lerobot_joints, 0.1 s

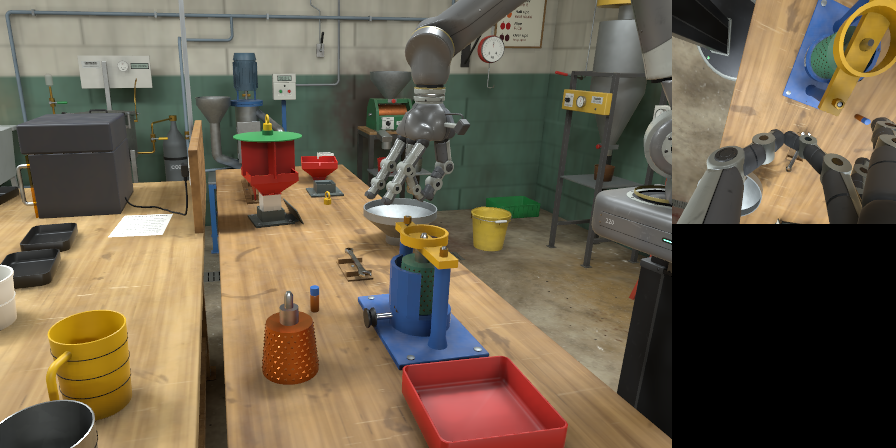R joints 50 12 16 116 -21 62 -57, 429 -259 224, 0 1 -100, 99 16 0, 0, tips 0 -11 176, 30 115 165, 0 9 178, -30 112 168. Torso joints 813. Camera 982 648 486, -35 -89 -30, -93 37 0
{"j1.pos": 50.1, "j2.pos": 12.0, "j3.pos": 16.5, "j4.pos": 116.0, "j5.pos": -20.7, "j6.pos": 61.7, "j7.pos": -57.4, "grip.pos": 0, "thumb_x.pos": 0.0, "thumb_y.pos": -11.2, "thumb_z.pos": 175.7, "index_x.pos": 30.3, "index_y.pos": 114.9, "index_z.pos": 165.0, "middle_x.pos": 0.0, "middle_y.pos": 8.5, "middle_z.pos": 178.0, "ring_x.pos": -30.3, "ring_y.pos": 111.5, "ring_z.pos": 167.8, "t1.pos": 812.7}

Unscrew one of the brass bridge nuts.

{"j1.pos": 48.9, "j2.pos": 12.2, "j3.pos": 16.0, "j4.pos": 115.7, "j5.pos": -20.6, "j6.pos": 61.7, "j7.pos": -52.0, "grip.pos": 3, "thumb_x.pos": 0.0, "thumb_y.pos": -17.7, "thumb_z.pos": 175.2, "index_x.pos": 30.3, "index_y.pos": 119.8, "index_z.pos": 161.6, "middle_x.pos": 0.0, "middle_y.pos": 14.5, "middle_z.pos": 177.5, "ring_x.pos": -30.3, "ring_y.pos": 119.5, "ring_z.pos": 161.3, "t1.pos": 812.7}
